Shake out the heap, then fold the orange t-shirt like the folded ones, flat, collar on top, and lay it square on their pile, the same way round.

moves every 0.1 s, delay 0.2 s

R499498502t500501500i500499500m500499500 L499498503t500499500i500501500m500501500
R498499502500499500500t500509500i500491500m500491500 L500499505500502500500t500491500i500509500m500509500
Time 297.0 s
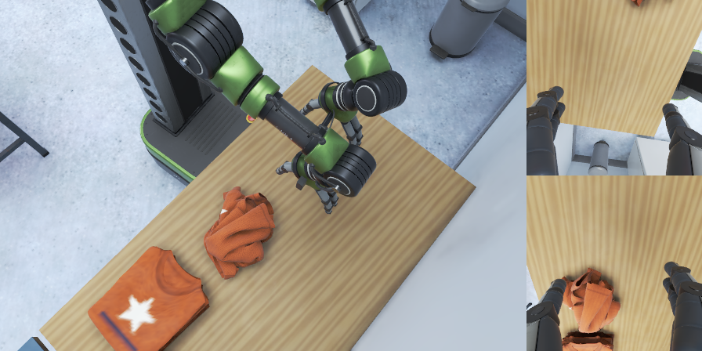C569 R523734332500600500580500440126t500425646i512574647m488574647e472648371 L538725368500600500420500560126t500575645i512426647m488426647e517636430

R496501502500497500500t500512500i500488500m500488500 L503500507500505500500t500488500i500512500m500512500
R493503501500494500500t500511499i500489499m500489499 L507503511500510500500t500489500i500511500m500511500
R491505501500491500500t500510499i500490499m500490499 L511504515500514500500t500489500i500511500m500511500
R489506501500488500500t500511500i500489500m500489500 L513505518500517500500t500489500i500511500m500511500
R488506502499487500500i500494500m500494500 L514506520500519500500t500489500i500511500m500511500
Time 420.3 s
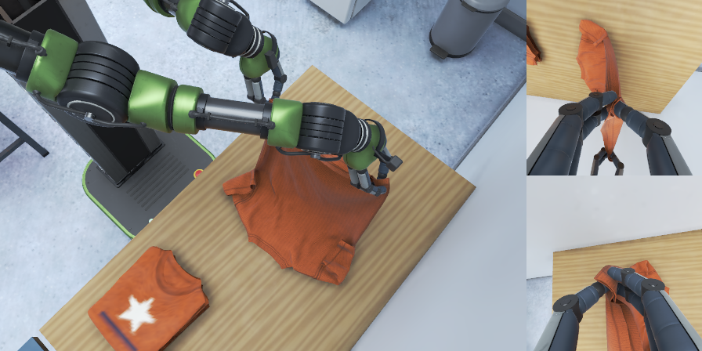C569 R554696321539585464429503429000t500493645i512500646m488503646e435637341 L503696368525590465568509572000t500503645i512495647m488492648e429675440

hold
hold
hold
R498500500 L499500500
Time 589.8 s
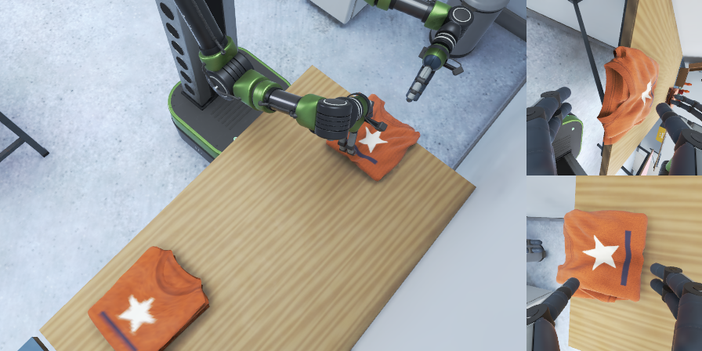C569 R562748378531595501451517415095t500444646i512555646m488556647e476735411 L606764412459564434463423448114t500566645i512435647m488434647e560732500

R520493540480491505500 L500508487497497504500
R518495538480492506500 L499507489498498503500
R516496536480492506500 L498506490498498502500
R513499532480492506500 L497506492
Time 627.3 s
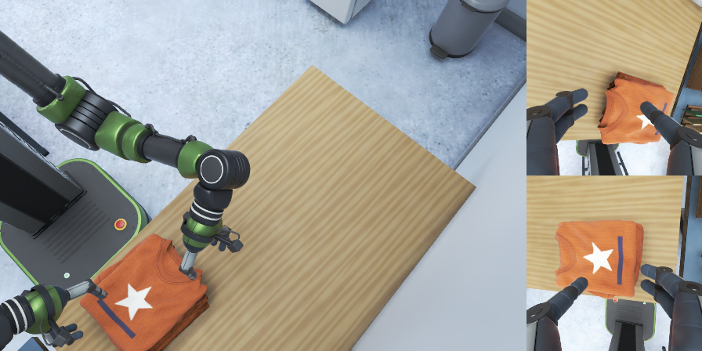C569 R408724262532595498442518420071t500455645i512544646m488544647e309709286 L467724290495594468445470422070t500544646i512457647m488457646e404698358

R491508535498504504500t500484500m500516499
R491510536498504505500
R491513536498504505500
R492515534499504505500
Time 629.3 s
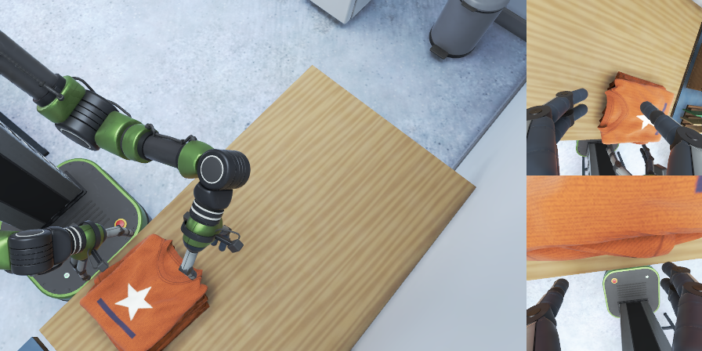C569 R401759298506600494429500429124t500429646i512570647m488570646e300712297 L467724290495594468445470422070t500544646i512457647m488457646e404698358

hold
R501501499t500505500i500495500m500495500
R503503498
R505504497t500503500i500498500m500499500
R505504497t500504501i500497501m500496501
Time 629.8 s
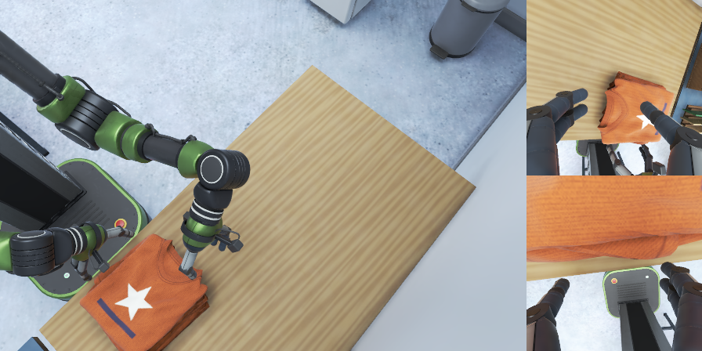C569 R402760298506600494430500429119t500431646i512567647m488567647e300712297 L467724290495594468445470422070t500544646i512457647m488457646e404698358

R505505497t500499500i500500499m500499500
R505504497t500505501i500495501m500495501
R505502496t500511502i500492502m500492502
R505499495t500499500i500501500m500501500
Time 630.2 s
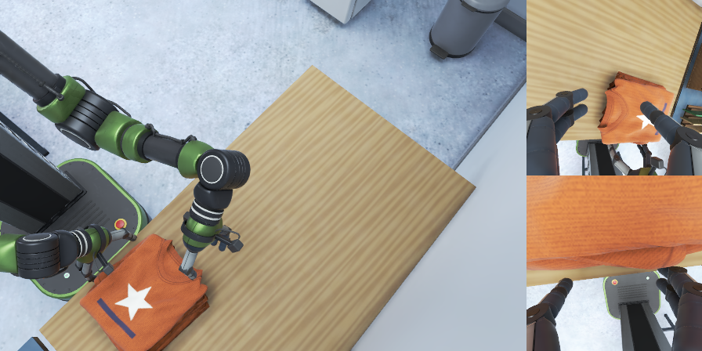C569 R404762297506600494430500429113t500434646i512565647m488564647e302711297 L467724290495594468445470422070t500544646i512457647m488457646e404698358

R505497494t500495499
R505496494
R506496494
R506496494
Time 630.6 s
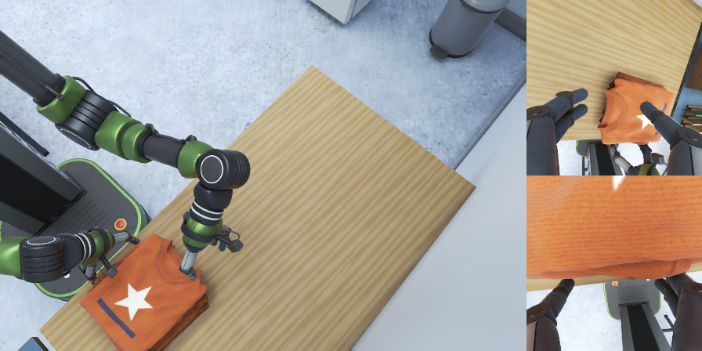C569 R406762295506600494430500429111t500435647i512564647m488563647e304711296 L467724290495594468445470422070t500544646i512457647m488457646e404698358

R506497494
R505497494t500503500i500498500m500498500
R506497494t500508501i500493501m500494501
R506497494t500513502i500489502m500490502
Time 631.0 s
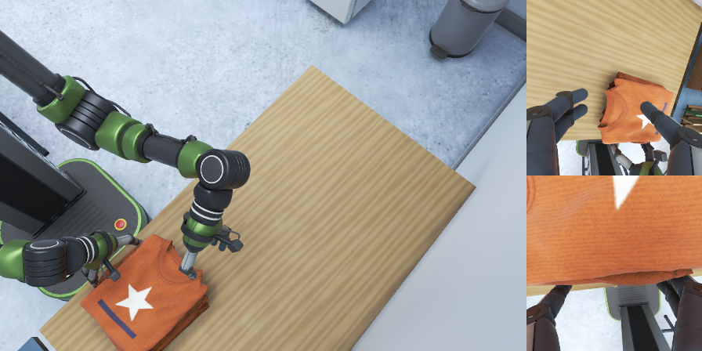C569 R408761293506600494430500429114t500434646i512565647m488564647e306710296 L467724290495594468445470422070t500544646i512457647m488457646e404698358

R506497494t500509501i500492501m500493501
R506497494t500503500i500496500m500497500
R506498494t500499499m500500499
R506498494t500498499
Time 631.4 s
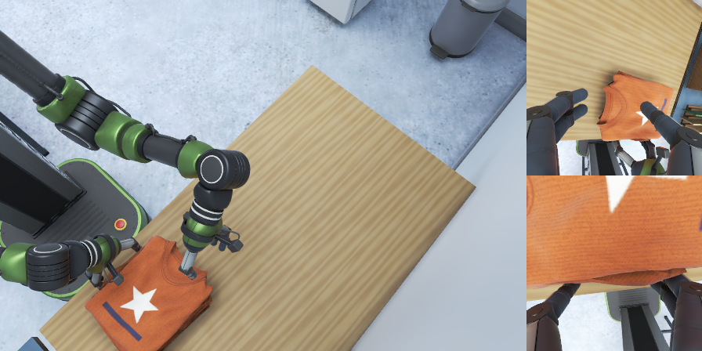C569 R410761291506600494429500429094t500445648i512556648m488556648e309710295 L467724290495594468445470422070t500544646i512457647m488457646e404698358

Rt500498499m500501499
Rt500498499i500500499
hold
hold
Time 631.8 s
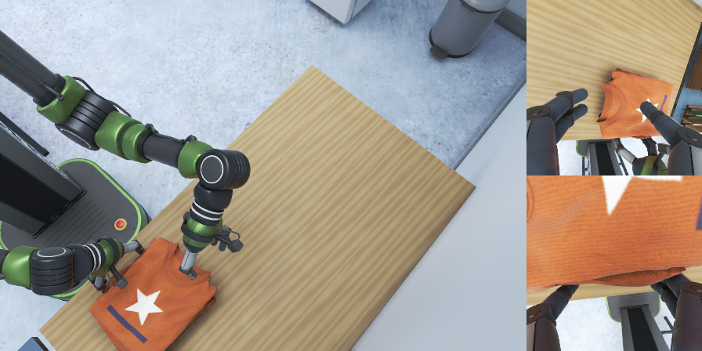C569 R412760290506600494430500429096t500443647i512556648m488556648e311709294 L467724290495594468445470422070t500544646i512457647m488457646e404698358

hold
R495499503 L498501501500497502500t500504500i500496500m500496500
R491499507 L498503503501494504500t500513500i500487500m500488500
R485499512 L498507505501489507500t500520500i500480500m500480500
R483499515 L498509507501486508500t500525500i500480501m500480501
R484497513t500496500i500505500m500504500 L497511508501483509500t500520500i500482500m500482500
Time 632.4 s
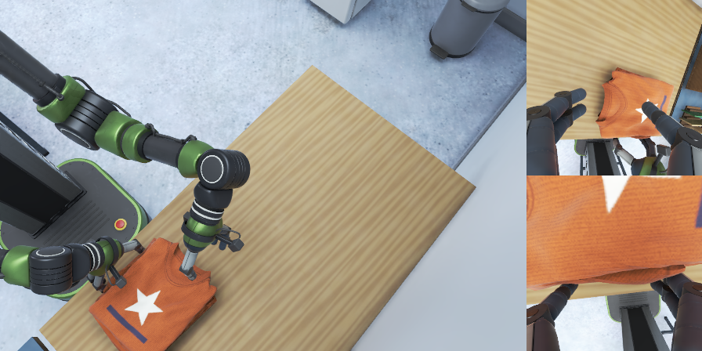C569 R411760290506600494430500429097t500442646i512556647m488557647e310709295 L467724290493594468448469420079t500548646i512453647m488453647e404698358

R487495509500500499500t500492500i500509500m500508500 L497512509502482510500t500511499i500488499m500488499
R490489504500500498500 L498512509502482510500
R491483501500499497500 L498512509502482510500
R491476498499498496500 L497513508502482510500
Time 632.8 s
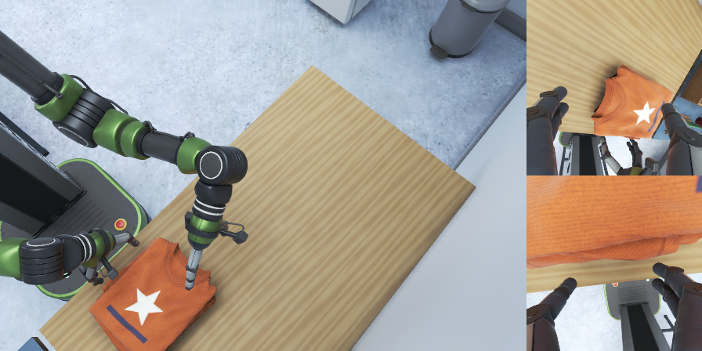C569 R407759295506600494430500429105t500438646i512560647m488560647e305711296 L466728292489594468466466412126t500574646i512428647m488429647e401700361

R490472496499498496500 L497513508503482509500m500499500
R490470495499498495500 L497513508503481509500
R490470494500499495500 L497514508503481509500
R491471492500498495500 L496515507503482509500
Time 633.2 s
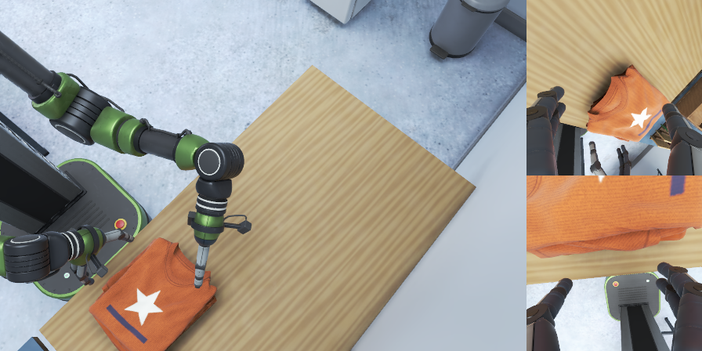C569 R404753294511599493431503428113t500434646i512565647m488564647e301711297 L466732295485593468490466407126t500575645i512427647m488426646e398702363

R492473489500498496500 L496516507504482510500
R493473486500498496500 L496516506504482510500
R493473483500498495500 L496517506504482510500
R493472481501498495500 L495518506504482509500
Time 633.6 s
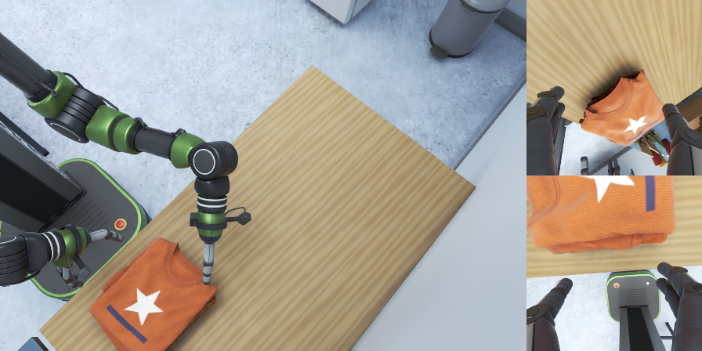C569 R401743292516598494433506426113t500434646i512565647m488564647e298712296 L465738298481593468513470406126t500575645i512427647m488426646e394705365

R494472478501498495500 L495518506505482509500
R494473476501498495500 L495518506505483509500
R495475473501498496500 L495519506505484508500
R497478471501497496500 L495519505504485507500
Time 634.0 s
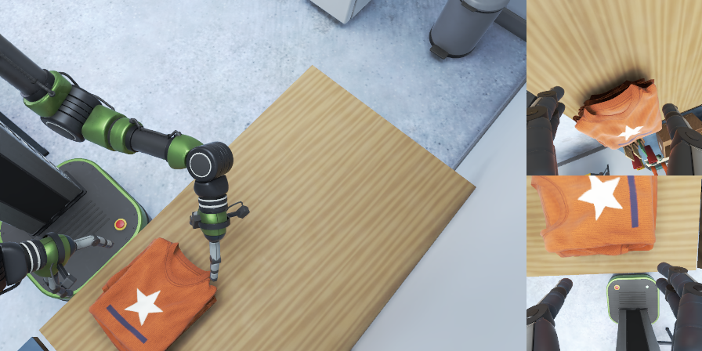C569 R400734286522597495435511425113t500434646i512565647m488564647e297712295 L464744300477592468536478409126t500575645i512427647m488426646e391706367

R498481469501497497500 L495518504504486507500
R500483468501498498500 L495517503504487506500
R502485467502498499500 L495516502503489505500
R505487466502498499500 L495514501503490504500
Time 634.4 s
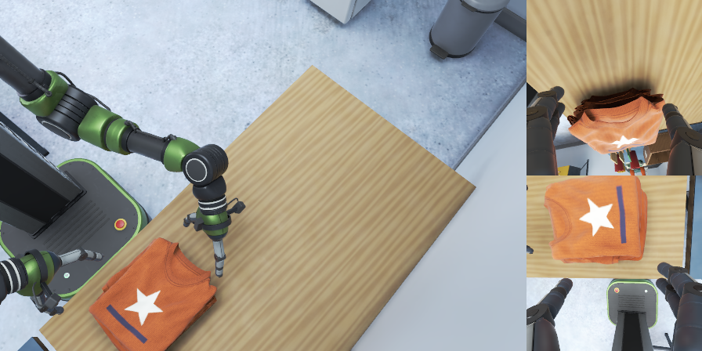C569 R399726276527596497438515423113t500434646i512565647m488564647e299711293 L463750301474591468554486417126t500575645i512427647m488426646e388707368

R507490466 L495513500502492504500
R509492466501499499500 L495511499502493503500
R509493467501499499500 L495510499502495503500
R508495471 L495508499502496502500
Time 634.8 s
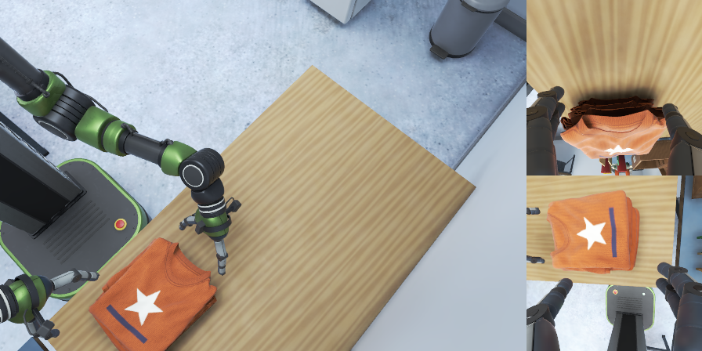C569 R400722265528596500440518422113t500434646i512565647m488564647e305710288 L461755302473591469564493423126t500575645i512427647m488426646e386708368

R506497478501499500500 L496506499501497501500
R504498487
R501499494
hold
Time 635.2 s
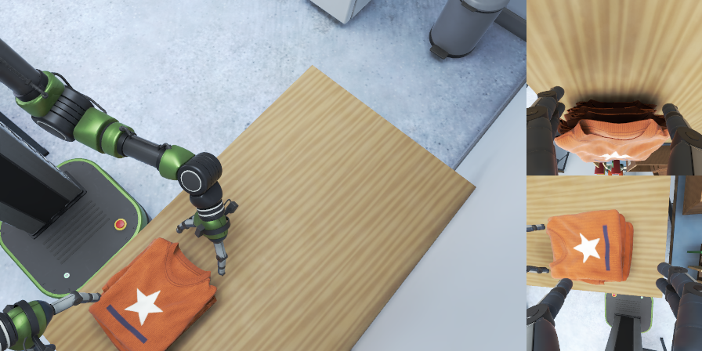C569 R403720256529596501441519422113t500434646i512565647m488564647e311708282 L460758301472591469568496427126t500575645i512427647m488426646e385708368

hold
hold
L496500496
L492502492
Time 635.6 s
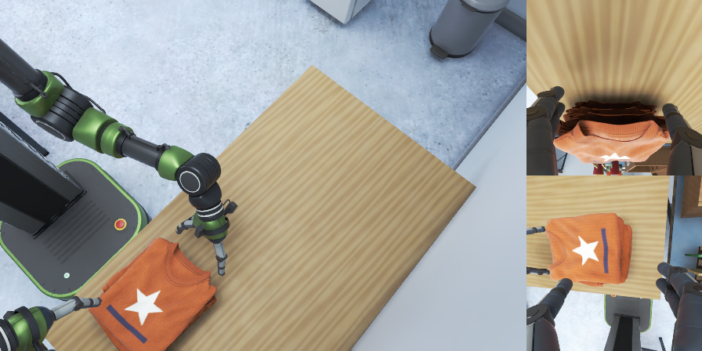C569 R404720254529596502441519422113t500434646i512565647m488564647e312707281 L460759301472591469569496427126t500575645i512427647m488426646e385708368

L489503489
L488503489
L490501490
L492500492
